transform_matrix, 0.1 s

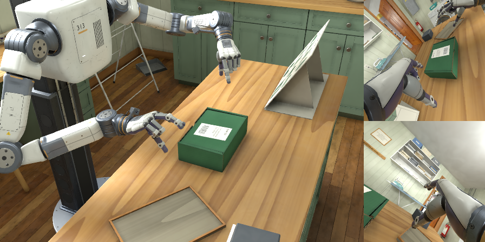R 532 -175 957, 88 -3 -47, 47 6 88, 96, tips 15 -12 123, 24 106 124, 7 107 125, -10 40 66, -21 39 60. L 544 231 975, 12 -17 -98, -56 80 -21, 72, tips 15 12 123, 16 -106 124, 7 -44 74, -9 -40 66, -21 -39 60. Base. Camera 996 -985 1624, -39 74 -55, 89 45 -3
right matrix: 0.000 0.472 0.882 0.532 0.998 0.058 -0.032 -0.175 -0.066 0.880 -0.471 0.957; gripper: 0.096; thumb: 0.015 -0.012 0.123; index: 0.024 0.106 0.124; middle: 0.007 0.107 0.125; ring: -0.010 0.040 0.066; little: -0.021 0.039 0.060
left matrix: -0.818 -0.564 0.117 0.544 -0.576 0.800 -0.171 0.231 0.002 -0.207 -0.978 0.975; gripper: 0.072; thumb: 0.015 0.012 0.123; index: 0.016 -0.106 0.124; middle: 0.007 -0.044 0.074; ring: -0.009 -0.040 0.066; little: -0.021 -0.039 0.060
base: 0.000 0.000 0.000

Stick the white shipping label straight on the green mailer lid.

done
